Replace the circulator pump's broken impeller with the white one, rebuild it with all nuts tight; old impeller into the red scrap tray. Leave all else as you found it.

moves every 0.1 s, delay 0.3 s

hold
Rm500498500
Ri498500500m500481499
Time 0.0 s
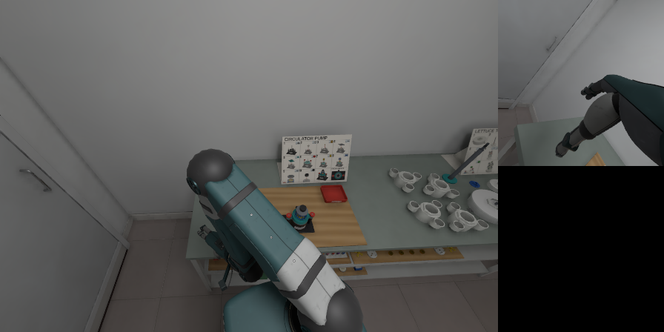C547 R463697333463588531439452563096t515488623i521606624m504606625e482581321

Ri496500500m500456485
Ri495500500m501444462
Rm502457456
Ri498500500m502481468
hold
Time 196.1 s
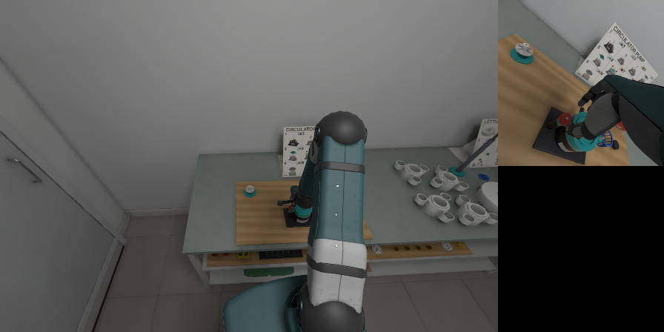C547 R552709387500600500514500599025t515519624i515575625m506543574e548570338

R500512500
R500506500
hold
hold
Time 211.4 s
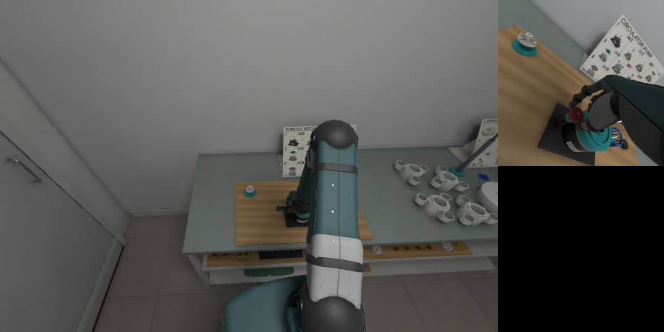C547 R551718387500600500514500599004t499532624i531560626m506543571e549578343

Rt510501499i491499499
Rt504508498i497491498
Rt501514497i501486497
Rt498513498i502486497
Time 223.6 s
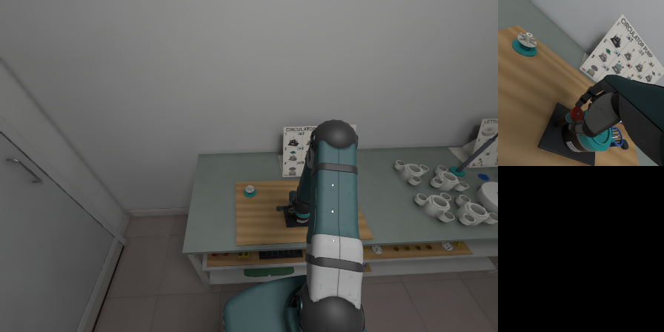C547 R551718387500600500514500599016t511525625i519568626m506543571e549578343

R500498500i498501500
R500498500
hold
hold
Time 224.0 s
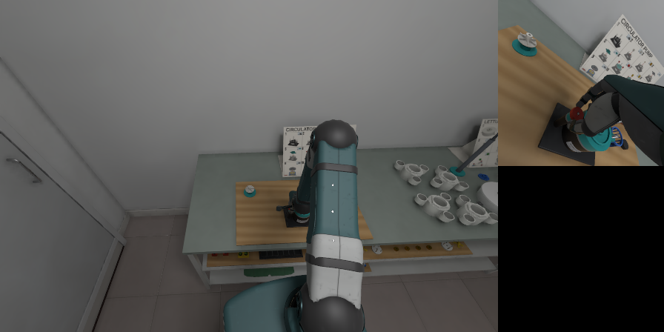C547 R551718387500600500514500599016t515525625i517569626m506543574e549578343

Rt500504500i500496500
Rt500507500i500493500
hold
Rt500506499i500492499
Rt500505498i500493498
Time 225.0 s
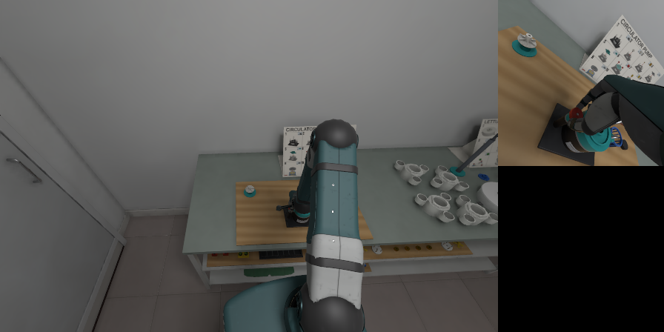C547 R551717387500600500514500599010t516528625i515564626m506543573e549578343

Rm500500497
Rt501517495i502483495m500500501
Rt501505498i501495498m500500503
Rt500495500i500505500m500500504
Rm500500503
Ri499503500m500501503
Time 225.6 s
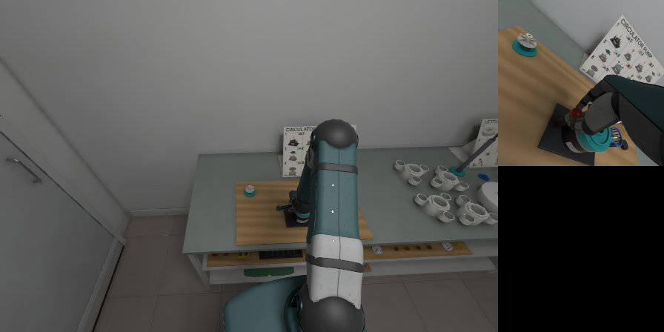C547 R551717387500600500514500599010t516529624i515564626m507543568e549578343

Rt501498500
Rt502499500m500501502
Rt502502500i500498500m500500502
Rt501509499i501491499
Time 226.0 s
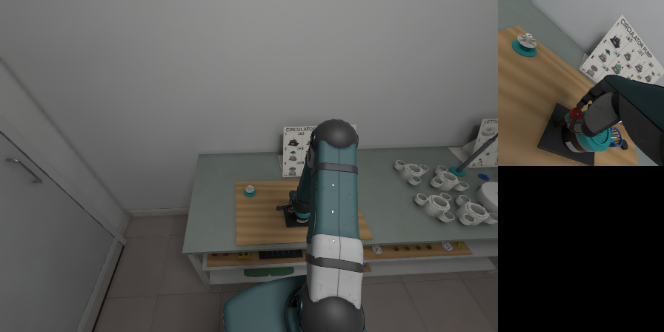C547 R551717387500600500514500599016t516525624i515568625m507544573e549578343

Rt500517497i502483497m500500502
Rt500520495i503480495
Rt496517495i503481494
Rt496517495
Rt496518495i504481493
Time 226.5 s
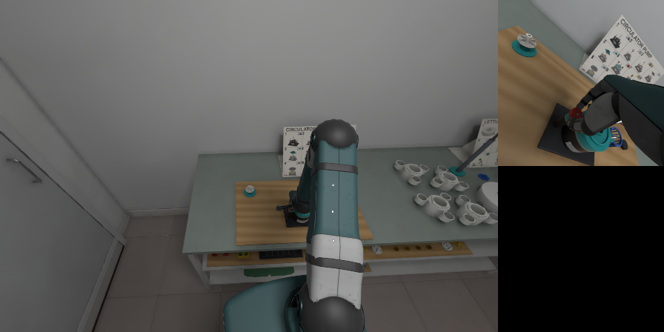C547 R551717387500600500514500599011t517529624i515564626m507544576e549578343

Rt496519495
Rt497520495i504481493
Rt498522495i503481493
Ri502481494m499500501
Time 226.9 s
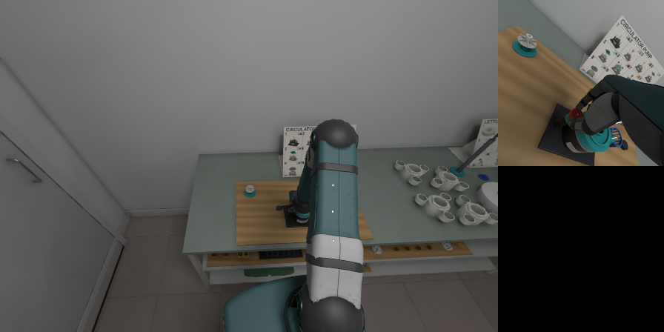C547 R551717387500600500514500599010t515529624i516563626m507544576e549578343

Rt502522496i500480494
Rt504521496
Rt495502500i503499500
Rt494499500i504503500
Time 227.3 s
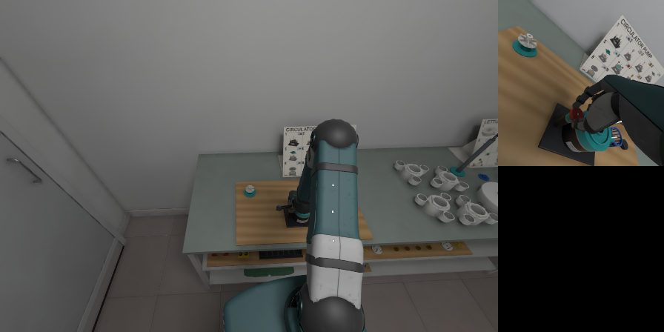C547 R551717387500600500514500599006t507531625i525561625m507544577e549578343

Rt496498500i503505500
Rt502495500i498507500
Rt510493500i491508500
Rt515492499i485507500
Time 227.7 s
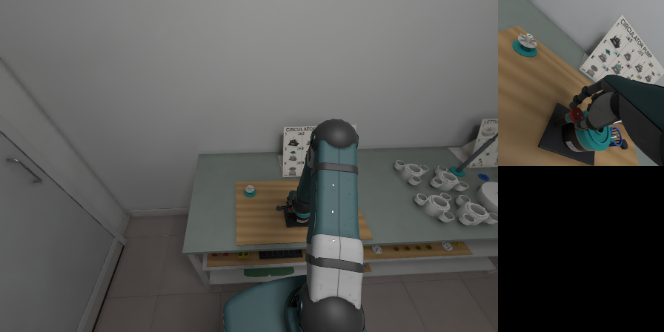C547 R551717387500600500514500599003t501533625i530558626m506544577e549578343

Rt514496499i487503500
Rt509503498i493496499
Rt504513497i499486497
Rt502519496i502481495
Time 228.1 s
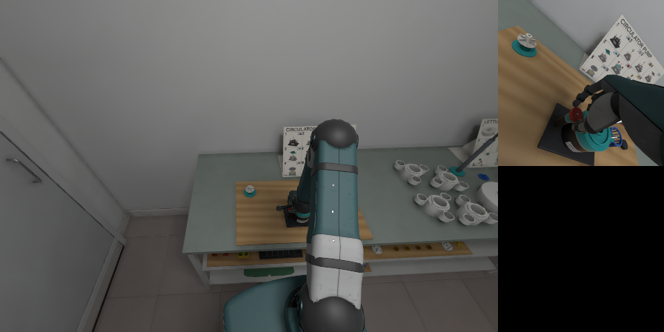C547 R551717387500600500514500599014t508527625i523567626m506544577e549578343

Rt497518496i503481495
hold
Rt496518495i503482494
Rt497519495i502481493
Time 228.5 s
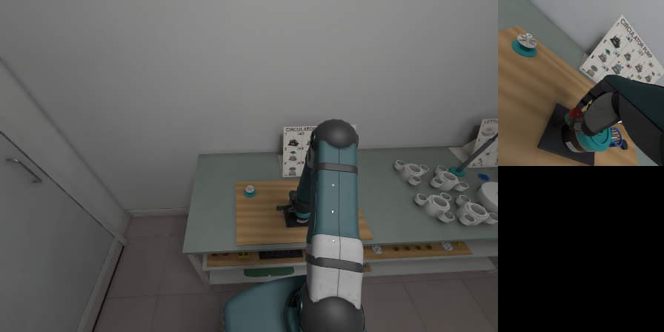C547 R551717387500600500514500599010t517529624i516564625m506544577e549578343

Rt498520495i503481493
Rt499521495
R501500500t500522495i502481493
Rt502522496i500481494
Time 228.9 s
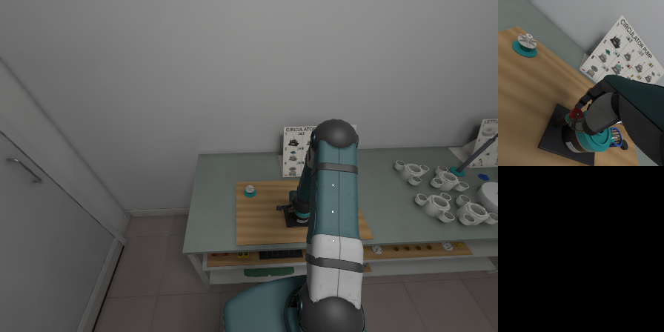C547 R551717387500600500514500599009t513529624i518563626m506544577e549578343

Ri498481494
Rt495503500i503498500
Rt495500500i504501500
Rt495499500i504503500
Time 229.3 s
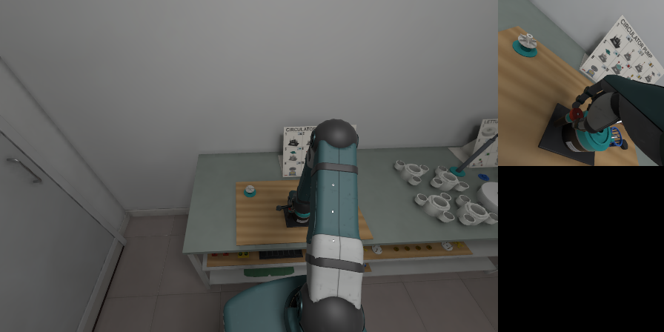C547 R551717387500600500514500599005t506532625i525560625m506544577e549578343

Rt500497499i501505500
Rt507494499i494507500
Rt514492500i487508500
Rt515493500i485505500
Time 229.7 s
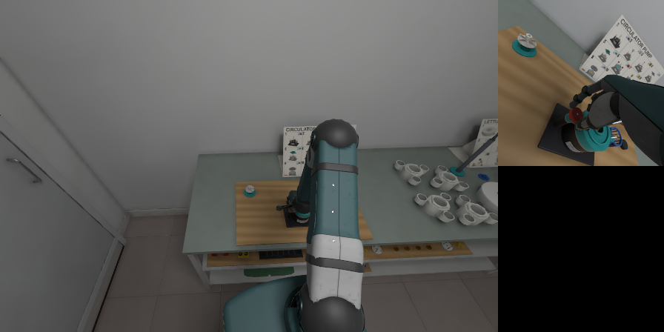C547 R551717387500600500514500599004t500532625i531559626m506544577e549578343

Rt511499499i490500499
Rt506510498i497490498
Rt502518496i501482496
Rt501519495i502481495
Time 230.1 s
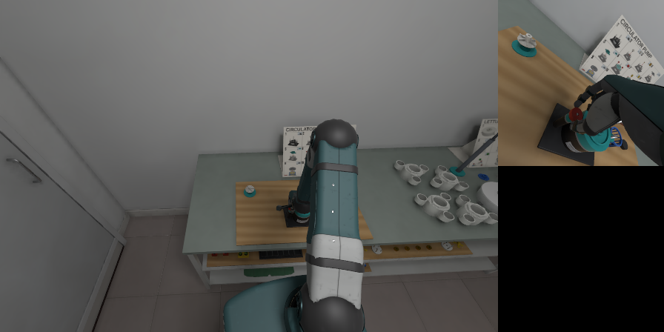C547 R551717387500600500514500599015t512526625i519568626m506544577e549578343

Rt497517496i503482495
Rt497518495i504482494
Rt497519495i504482494
Rt498520495i504481494
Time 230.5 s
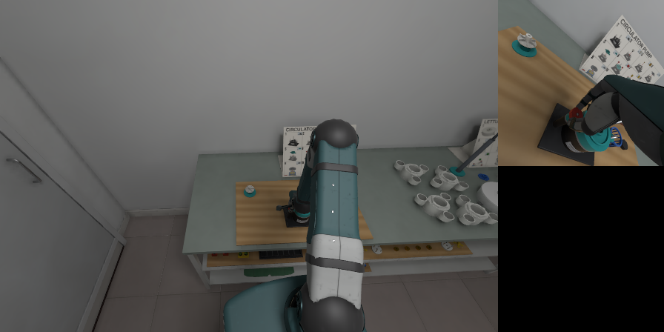C547 R551717387500600500514500599010t516529624i515564625m506544577e549578343

Rt499521495i503481493
Rt500522495i502480493
hold
Rt503522496i498481494
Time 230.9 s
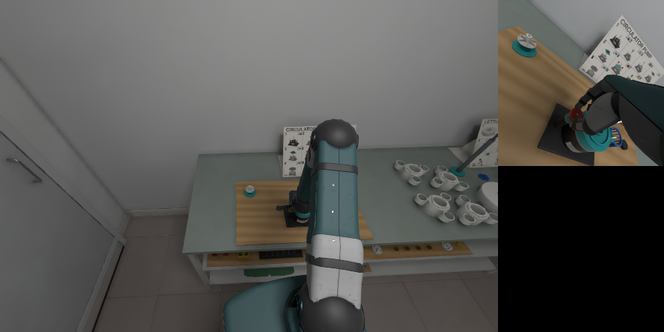C547 R551717387500600500514500599009t512529625i519563626m506544577e549578343

hold
Rt495502500i504499500
Rt495499500i506502500
Rt497497500i504504500
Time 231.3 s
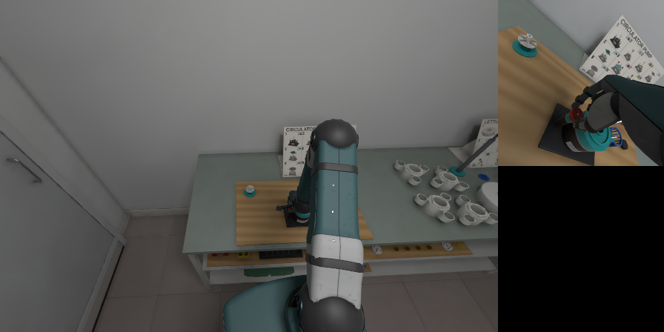C547 R551717387500600500514500599005t505532625i525559625m506544577e549578343

Rt503495500i497507500
Rt511493500i489508500
Rt516493500i485507500
Rt513497499i488502500
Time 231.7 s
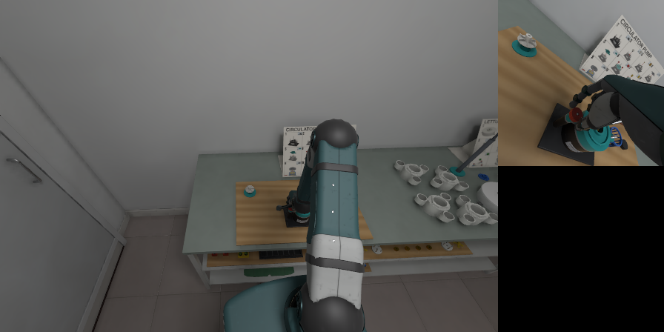C547 R551717387500600500514500599005t500532625i531560626m506544577e549578343

Rt508505498i495494499
Rt503515497i500485497
Rt501519496i502480495
Rt497518495i503481494
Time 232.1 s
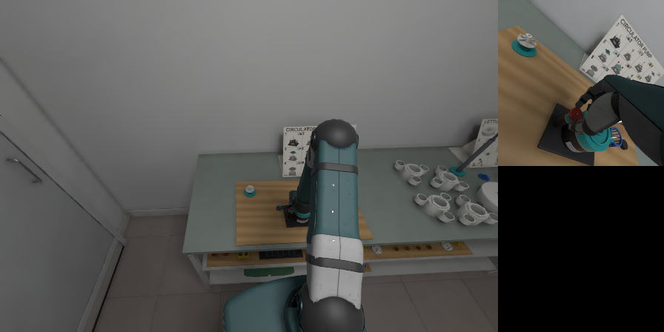C547 R551717387500600500514500599016t514525625i517568626m506544577e549578343

hold
Rt497518495
Rt498519494i503481493
Rt499520495i504481493
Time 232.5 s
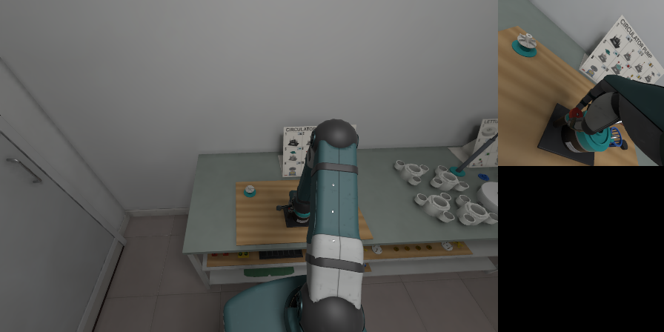C547 R551717387500600500514500599010t516529625i515563626m506544577e549578343

Rt499521495
Rt500522496i502481494
Rt503522496i500481494
Ri498481494
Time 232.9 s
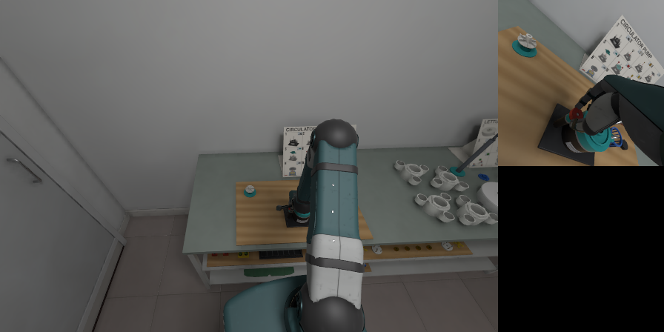C547 R551717387500600500514500599009t511529624i519563626m506544577e549578343

Rt496503500i504498500
Rt495500500i505502500
Rt495499500
Rt501496499i500505499
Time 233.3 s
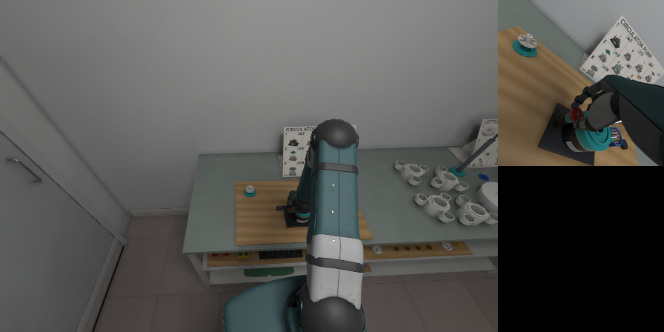C547 R552717387500600500514500599003t504533625i527558626m506544577e549578343

Rt508493500i492508500
Rt515492499i486508500
Rt515494499i486505500
Rt510501499i491498499
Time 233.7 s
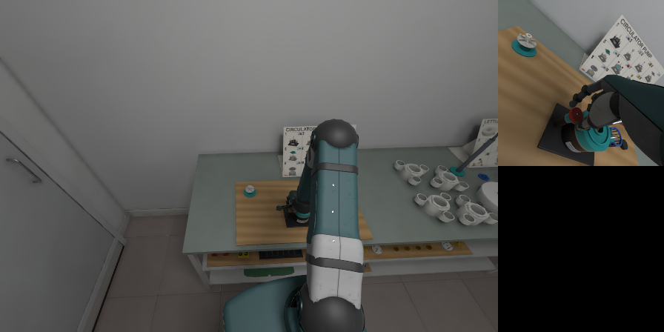C547 R551717387500600500514500599005t499532625i531560625m506544577e549578343

Rt505511498i498488498
Rt502519496i502481496
Rt497518496i503481495
hold
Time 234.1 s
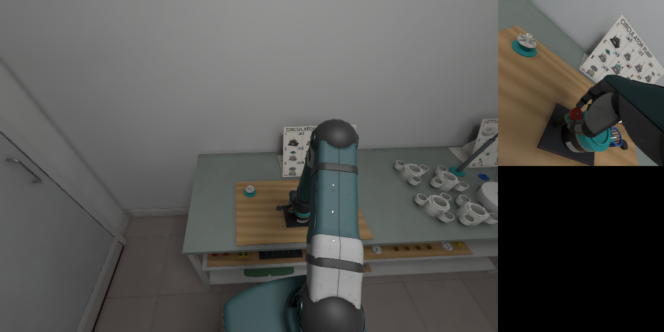C547 R551717387500600500514500599016t516525624i516567625m506544577e549578343

Rt497518495i503482494
Rt498519495i504481494
Rt498520495
Rt499521495i503481493
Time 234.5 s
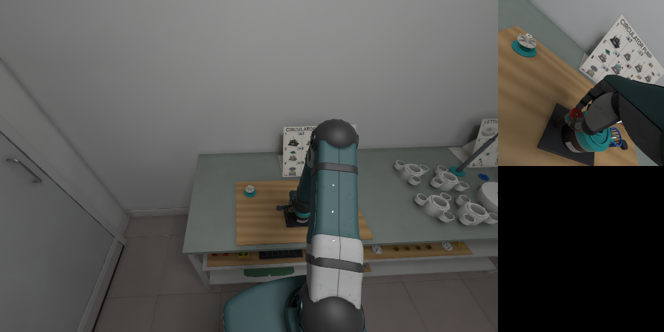C547 R551717387500600500514500599010t515529624i516563626m506544577e549578343

Rt501522495i502481493
Ri500480494
Rt504522496i499481494
Rt497503500i503498500
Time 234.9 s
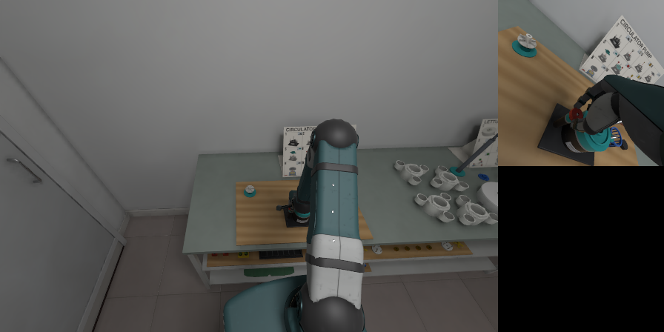C547 R551717387500600500514500599008t509530625i521562626m506544577e549578343

Rt495501500i504500500
Rt495499500i504503500
Rt499498500i502504500
Rt505494500i495507500
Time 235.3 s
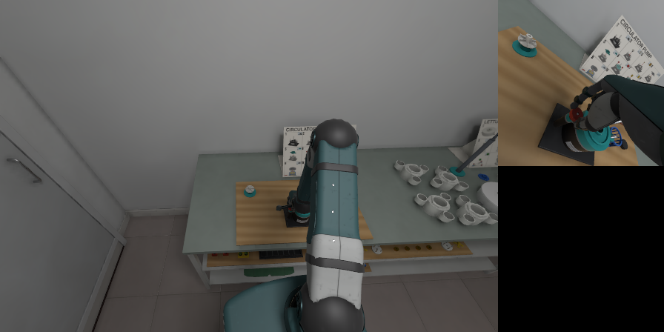C547 R552717387500600500514500599002t503533625i528557626m506544577e549578343

Rt513492500i488508500
Rt516493500i485506500
Rt512498499i489501499
Rt507508498i496492498
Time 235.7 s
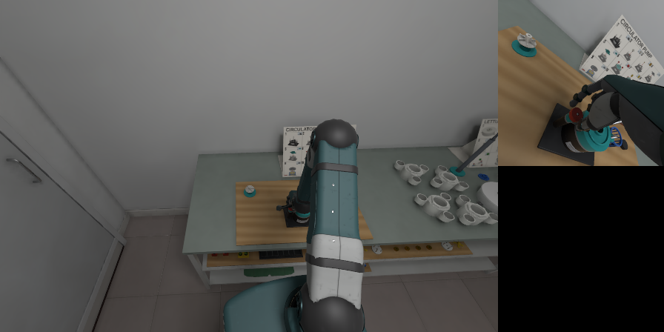C547 R552717387500600500514500599007t501531625i530562626m506544577e549578343

Rt503517496i501484496
Rt501520495i502481495
Rt497517496i503482495
Rt497517495i503482494
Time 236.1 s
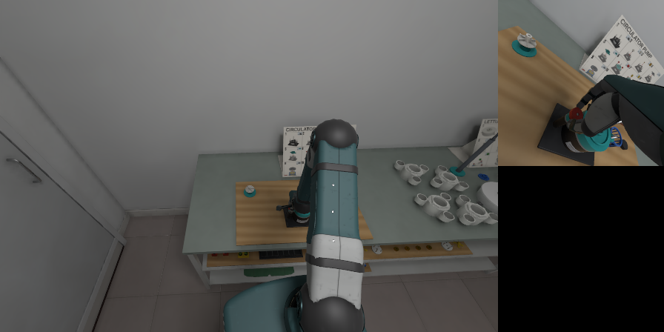C547 R551717387500600500514500599013t516527624i515566625m506544577e549578343

Rt497518495i504481494
Rt498519495
Rt499520495i504481494
Rt500521495
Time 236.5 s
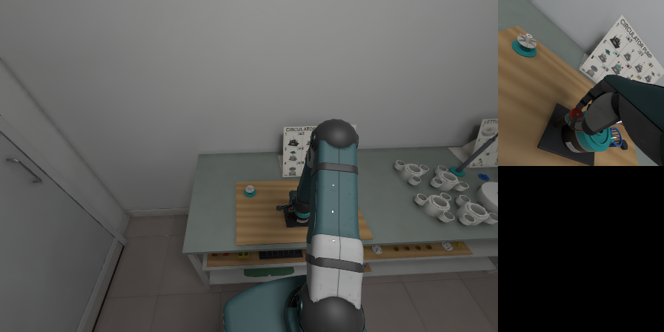C547 R551717387500600500514500599010t514529624i516563625m506544577e549578343

Rt501522496i502481494
Rt503522496i499481494
Ri497481494
Rt496502500i503499500
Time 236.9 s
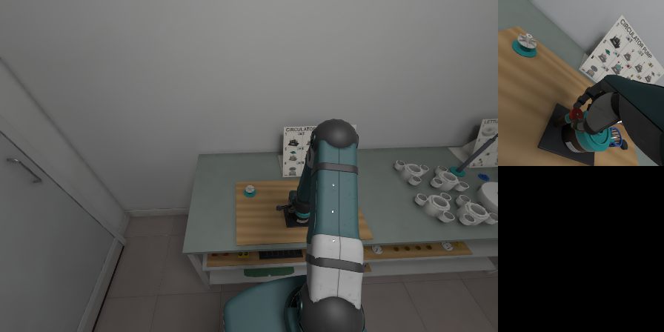C547 R551717387500600500514500599008t508530624i523561626m506544577e549578343

Rt495499500i504503500
Rt497497500i503504500
Rt502495500i498507500
Rt510493500i491508500
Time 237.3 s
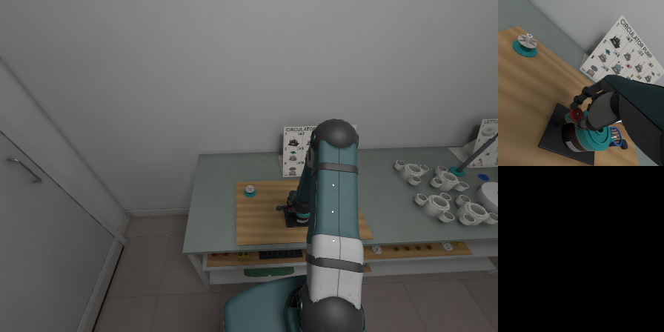C547 R552717387500600500514500599001t502534625i528557626m506544577e549578343

Rt516493500i486507500
Rt515496500i488503500
Rt509503499i493496499
Rt504513497i499487497
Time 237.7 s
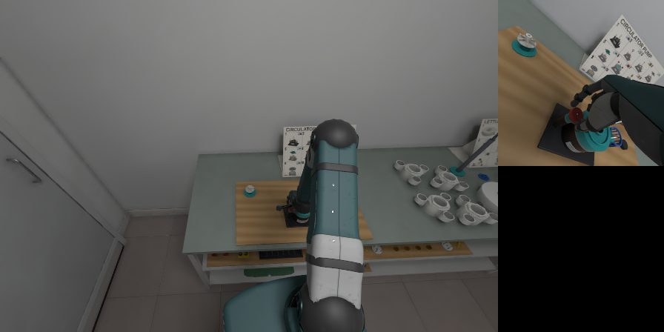C547 R552717387500600500514500599010t503529625i527564626m506544577e549578343

Rt501519495i502481495
Rt497518495i503481495
hold
Rt497518495i503482494
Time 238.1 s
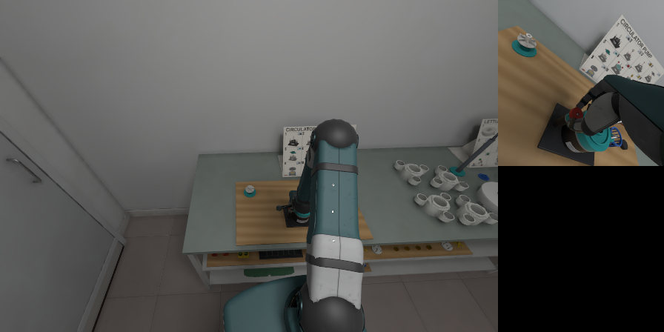C547 R551717387500600500514500599011t517528624i516565625m506544577e549578343

Rt498519495i503482493
Rt499520495i503481493
Rt499521495
Rt501522496i501481494
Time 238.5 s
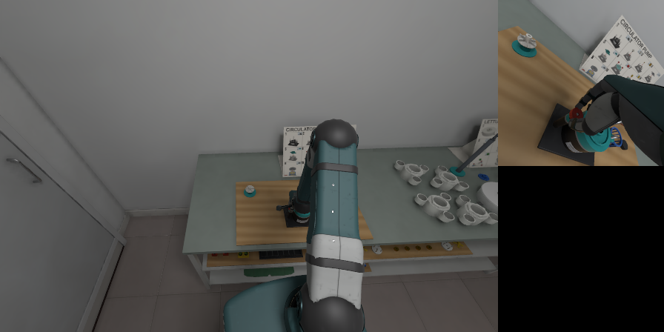C547 R551717387500600500514500599010t513529624i517563626m506544577e549578343

Rt503522496i500481494
Rt504522496i499481494
Rt496504500i503498500
Rt495500500i504502500
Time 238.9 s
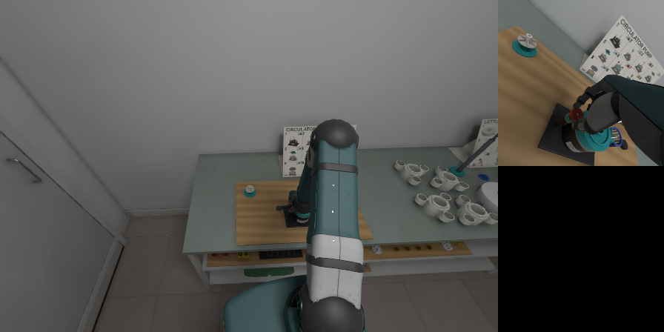C547 R551717387500600500514500599007t507531625i523561626m506544577e549578343

Rt496498500i504503500
Rt500497499i501505500
Rt507494499i494507500
Rt514492500i487508500
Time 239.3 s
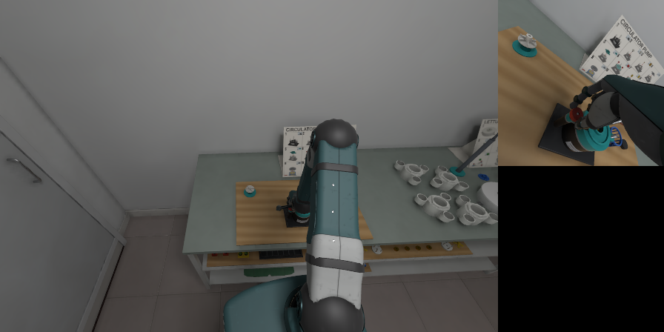C547 R551717387500600500514500599003t501533625i529558626m506544577e549578343

Rt516493500i485506500
Rt511499500i490500500
Rt505509498i496490498
Rt502518496i502482496
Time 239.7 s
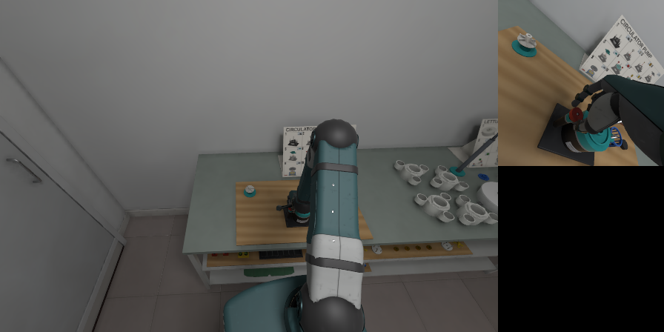C547 R552717387500600500514500599012t506528625i525565626m506544577e549578343

Rt501520495i503481495
Rt497517495i503482494
Rt497518495i503482494
Rt496518495i503481494
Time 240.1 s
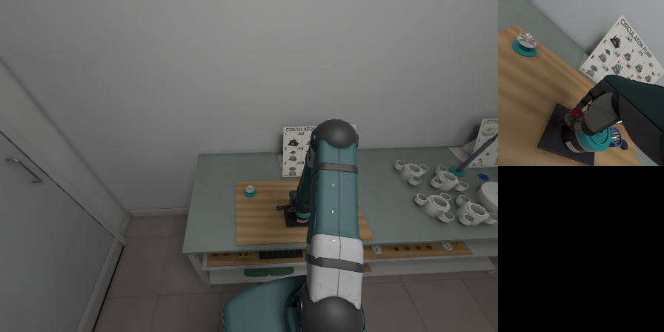C547 R551717387500600500514500599010t517529624i516564626m506544577e549578343

Rt498519495i504481494
Rt499521495i503481493
Rt500522495i502481493
Ri500481493
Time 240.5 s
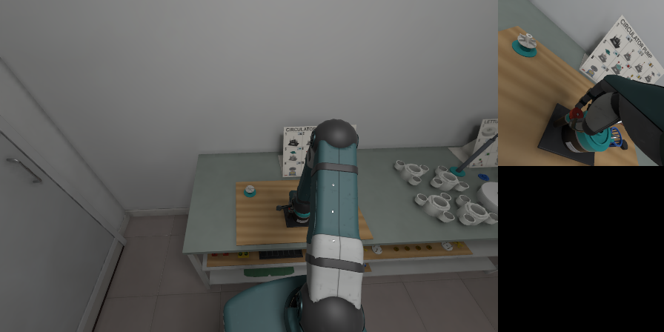C547 R552717387500600500514500599009t512529624i518563626m506544577e549578343

Rt504522496i499481494
Rt505521496i497481494
Rt496501500i504500500
Rt495498500i504504500
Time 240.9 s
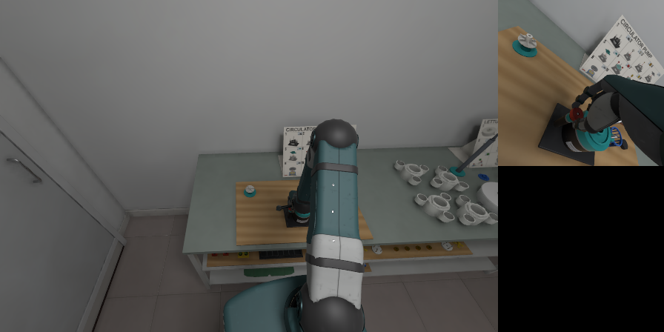C547 R551717387500600500514500599005t505532624i526559625m506544577e549578343

Rt497497500i502505500
Rt504494500i497507500
Rt511492500i489508500
Rt516493500i485507500
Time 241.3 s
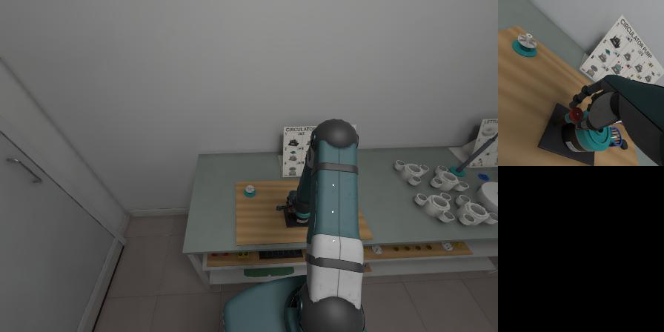C547 R552717387500600500514500599004t500533625i531559625m506544577e549578343

Rt513497499i488503500
Rt508506499i494494499
Rt503515497i500485497
Rt501519495i502480495
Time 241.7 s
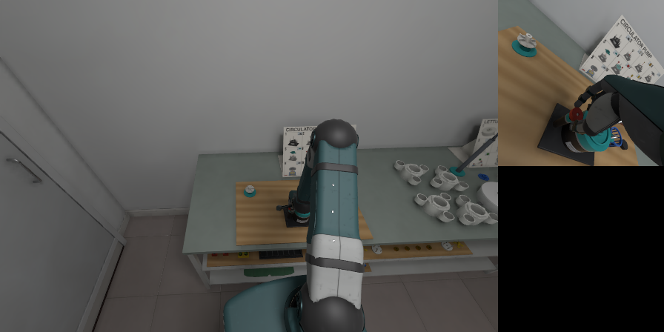C547 R551717387500600500514500599015t512525625i519568625m506544577e549578343

Rt497518496i503481495
Rt497517495
Rt497518495i504482494
Rt498519494i504481493
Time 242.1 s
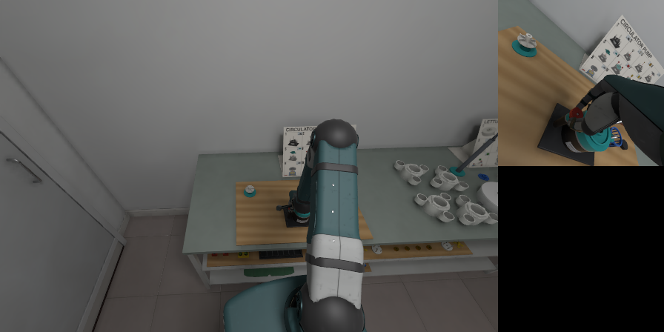C547 R551717387500600500514500599010t516529624i515564625m506544577e549578343

Rt498520495i504481493
Rt500521495i503481493
Rt501522496i501481494
Rt502522496i499481494
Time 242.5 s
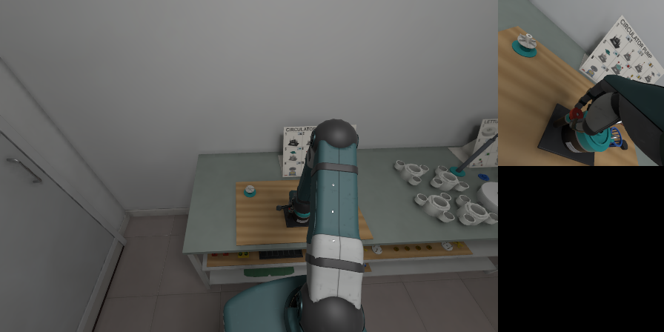C547 R551717387500600500514500599009t511529624i519563626m506544577e549578343

Rt504521496i497481494
Rt496503500i504498500
Rt495500500i505501500
Rt496499500i505503500
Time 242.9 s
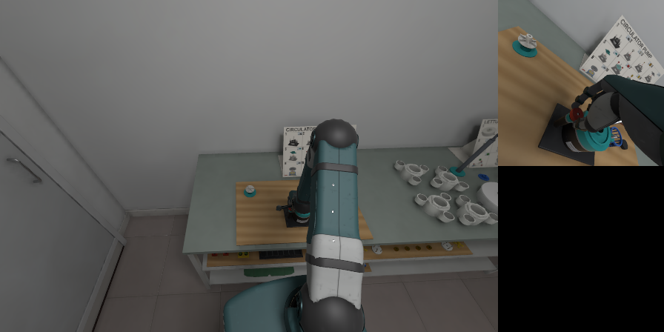C547 R551717387500600500514500599004t504533625i526559626m506544577e549578343

Rt501496499i500506499
Rt508493500i492508500
Rt515492500i486508500
Rt515494500i486505500
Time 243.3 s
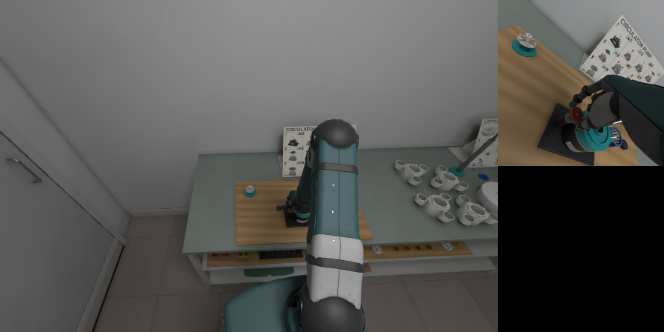C547 R551717387500600500514500599005t499532625i531560626m506544577e549578343

Rt510502499i492498499
Rt505511497i498488497
Rt502519496i502481496
Rt497518495i503481495
